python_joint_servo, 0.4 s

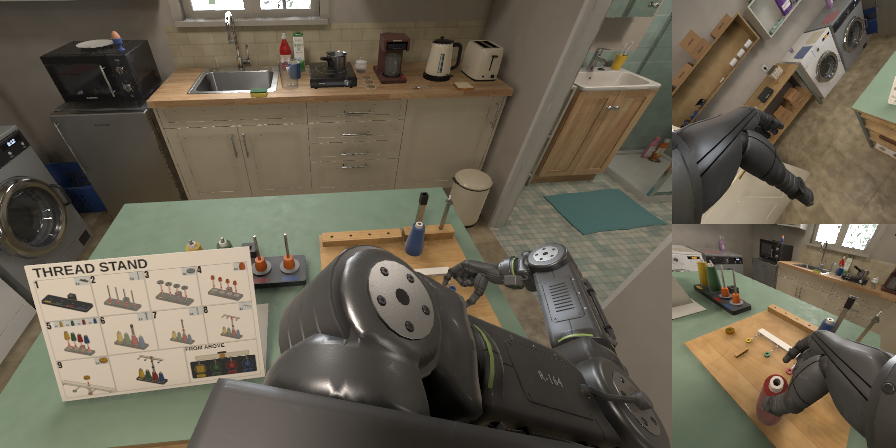R joints -58 1 87 75 106 -73 -44, -128 -551 134, 42 27 -87, 54 -84 0, 36, tips 13 6 104, 12 72 105, 5 37 62, -9 34 55, -18 33 50. L joints -20 138 54 114 108 -70 61, 445 158 582, 0 0 -100, -100 0 0, 81, tips 13 10 103, 18 -89 104, 3 -90 105, -11 -90 102, -24 -88 86. Torso joints 931. Base. Head -80 42. Camera 64 -83 728, 13 -73 -67, -98 -17 0
right.servo_j([-1.007, 0.023, 1.516, 1.306, 1.853, -1.280, -0.775])
right.gripper.move(0.036)
right.move_thumb(0.013, 0.006, 0.104)
right.move_index(0.012, 0.072, 0.105)
right.move_middle(0.005, 0.037, 0.062)
right.move_ring(-0.009, 0.034, 0.055)
right.move_little(-0.018, 0.033, 0.050)
left.servo_j([-0.341, 2.401, 0.945, 1.991, 1.889, -1.228, 1.061])
left.gripper.move(0.081)
left.move_thumb(0.013, 0.010, 0.103)
left.move_index(0.018, -0.089, 0.104)
left.move_middle(0.003, -0.090, 0.105)
left.move_ring(-0.011, -0.090, 0.102)
left.move_little(-0.024, -0.088, 0.086)
torso.move(0.931)
base.move(0.000, 0.000, 0.000)
head.move(-1.397, 0.734)

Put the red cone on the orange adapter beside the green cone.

right.servo_j([-0.987, 0.032, 1.506, 1.273, 1.844, -1.272, -0.801])
right.gripper.move(0.035)
right.move_thumb(0.013, 0.007, 0.104)
right.move_index(0.012, 0.071, 0.105)
right.move_ring(-0.009, 0.035, 0.055)
right.move_little(-0.018, 0.033, 0.049)
